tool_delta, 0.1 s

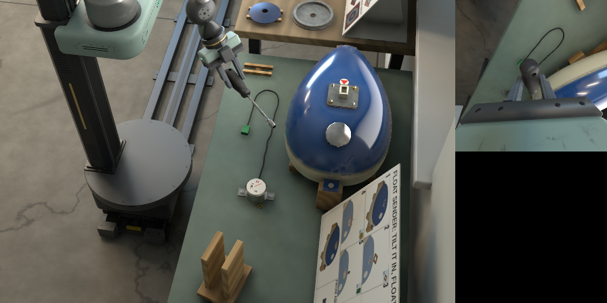R -25 1248 1193, 36 90 -26, 83 -18 53, 33. Camera 1399, -3 80 60, 100 4 0

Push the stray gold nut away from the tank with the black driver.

R545530493499502494467
